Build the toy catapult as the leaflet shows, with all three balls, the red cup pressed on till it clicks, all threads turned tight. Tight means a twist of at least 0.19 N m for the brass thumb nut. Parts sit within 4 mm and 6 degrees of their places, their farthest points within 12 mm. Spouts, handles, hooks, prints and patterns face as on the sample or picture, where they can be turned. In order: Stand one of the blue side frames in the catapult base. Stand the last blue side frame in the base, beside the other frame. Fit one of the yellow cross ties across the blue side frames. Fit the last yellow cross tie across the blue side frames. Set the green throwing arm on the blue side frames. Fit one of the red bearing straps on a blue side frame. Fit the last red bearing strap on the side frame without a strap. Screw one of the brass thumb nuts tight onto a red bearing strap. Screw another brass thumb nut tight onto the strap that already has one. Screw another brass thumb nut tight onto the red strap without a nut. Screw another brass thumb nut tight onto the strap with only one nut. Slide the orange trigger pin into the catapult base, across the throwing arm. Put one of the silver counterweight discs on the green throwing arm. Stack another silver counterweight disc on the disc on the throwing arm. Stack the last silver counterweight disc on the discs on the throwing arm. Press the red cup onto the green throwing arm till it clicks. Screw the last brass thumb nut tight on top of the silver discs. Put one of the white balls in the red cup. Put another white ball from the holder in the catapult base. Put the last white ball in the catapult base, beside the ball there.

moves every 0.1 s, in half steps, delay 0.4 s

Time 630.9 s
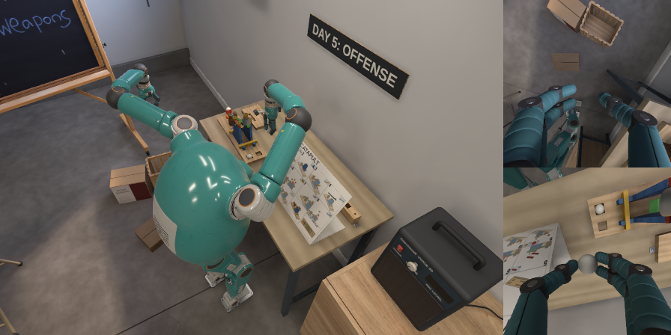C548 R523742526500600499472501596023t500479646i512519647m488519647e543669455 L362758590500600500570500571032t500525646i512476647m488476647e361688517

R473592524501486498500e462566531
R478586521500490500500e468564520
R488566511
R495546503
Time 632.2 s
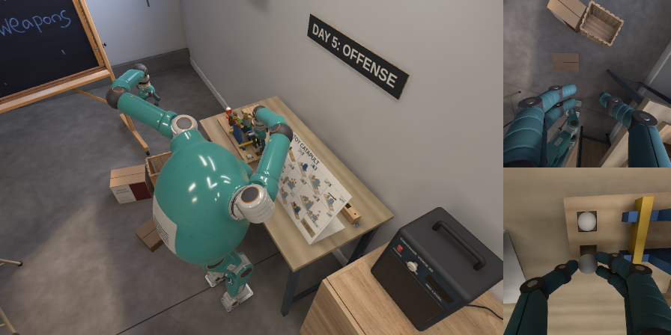C548 R512782536500600500456500590023t500479646i512519647m488519647e531698469 L362758590500600500570500571032t500525646i512476647m488476647e361687517

R501518498
R500522500
R500522500
R500522500
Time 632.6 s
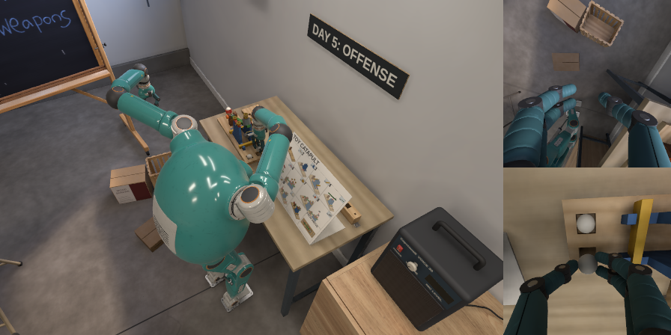C548 R511782536500600500456500590023t500479646i512519647m488519647e531699469 L362758590500600500570500571032t500525646i512476647m488476647e361687517

R500518500
R500510500
hold
hold
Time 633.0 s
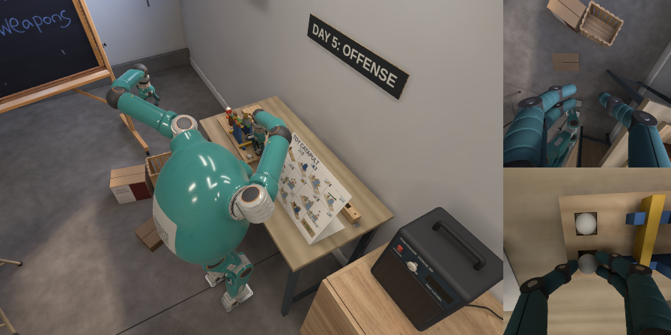C548 R512787536500600500456500590023t500479646i512519647m488519647e530702469 L362758590500600500570500571032t500525646i512476647m488476647e361687517

hold
Rt500502499i500499499m500498499
R500498500t500501500i500499500m500499500
Rt500499500i500502500m500502500
R500494500t500497500i500503500m500503500
R500486500t500496500i500504500m500504500
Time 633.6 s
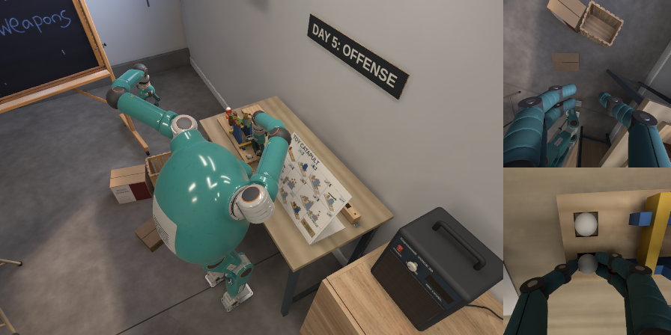C548 R512789536500600500456500590023t500479646i512519647m488519647e530704469 L362758590500600500570500571032t500525646i512476647m488476647e361687517

R497476497t500493500i500507500m500508500
R485466487m500506500e505462497
R468460476e505446494
R451458462e505440491
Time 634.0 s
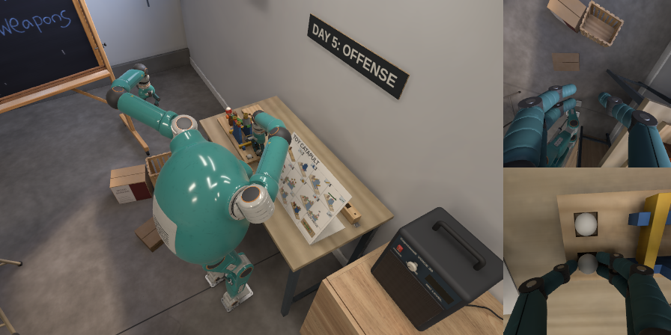C548 R512788536500600500456500590028t500477646i512521647m488521647e530703469 L362758590500600500570500571032t500525646i512476647m488476647e361687517

R437462451e503440490
R432462447e496440489
R432464444499502502500e490446490
R435462450e485448490
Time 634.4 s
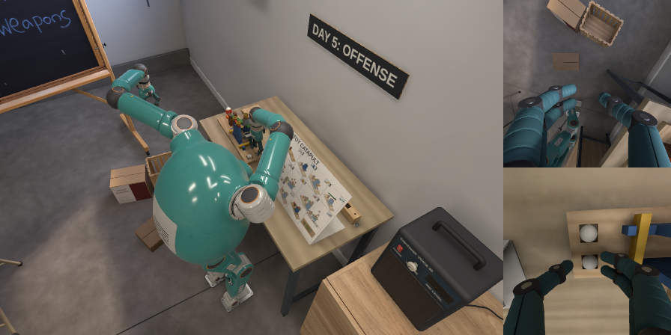C548 R507781533500600500456500590040t500471646i512527647m488528647e531695468 L362758590500600500570500571032t500525646i512476647m488476647e361687517

R443470456e484458492
R460480467e488474495
R475484480e493482496
R488494490
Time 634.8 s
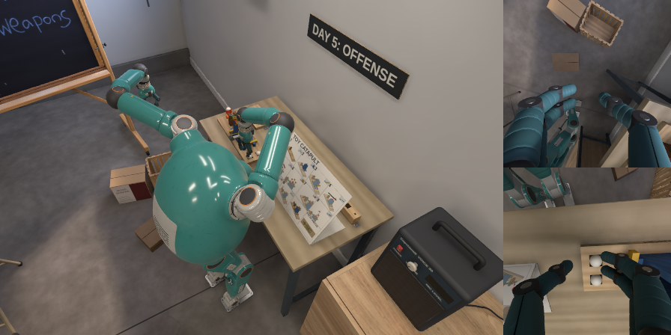C548 R492772521501600501457500590040t500471646i512528647m488528647e530682466 L362758590500600500570500571032t500525646i512476647m488476647e361687517

hold
hold
R500500500
hold
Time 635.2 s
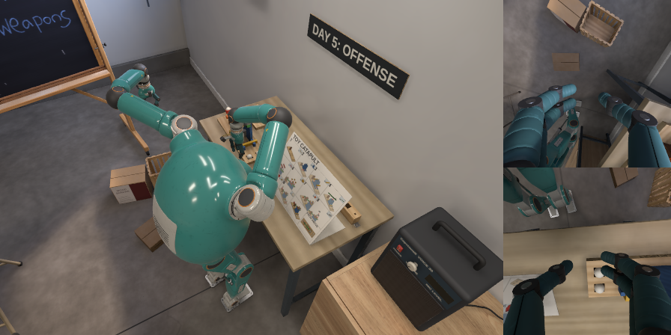C548 R484768515500600500457500590040t500471646i512528647m488528647e528675465 L362758590500600500570500571032t500525646i512476647m488476647e361687517

hold
hold
hold
hold
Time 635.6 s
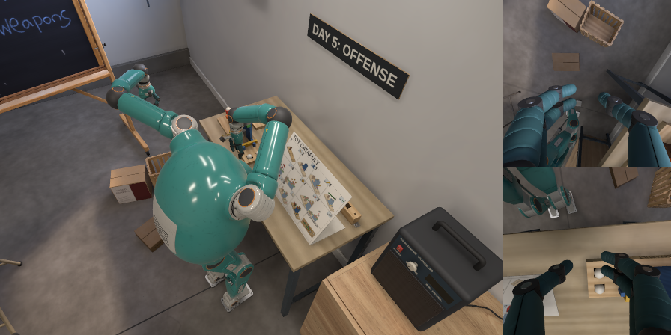C548 R484768515500600500457500590040t500471646i512528647m488528647e527675465 L362758590500600500570500571032t500525646i512476647m488476647e361687517

hold
hold
hold
hold
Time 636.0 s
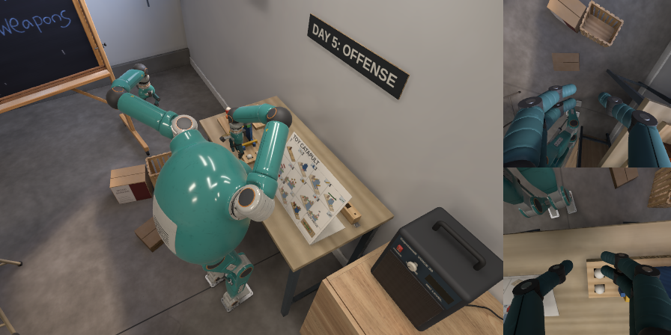C548 R484768515500600500457500590040t500471646i512528647m488528647e527675465 L362758590500600500570500571032t500525646i512476647m488476647e361687517

done
